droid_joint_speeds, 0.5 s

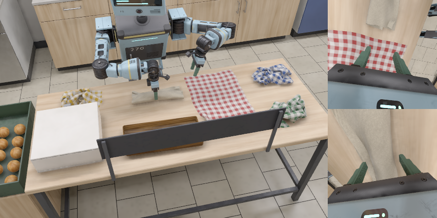R joints 116 13 -89 97 86 -90 -3, 460 8 47, -1 1 -100, 100 -4 -1, 86. L joints 120 67 -76 120 106 -90 -35, 428 268 153, 0 -26 -97, -100 0 0, 60. Torso joints 367. Base. Camera 1912 -170 1386, -69 11 -71, 19 98 -3

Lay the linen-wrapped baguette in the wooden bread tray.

[-0.08, 0.00, -0.05, -0.02, -0.09, 0.06, -0.01, 0.22, 0.00, 0.00, 0.00, 0.00, 0.00, 0.00, 0.00, 0.45, 0.000, 0.000, 0.000, 0.000]
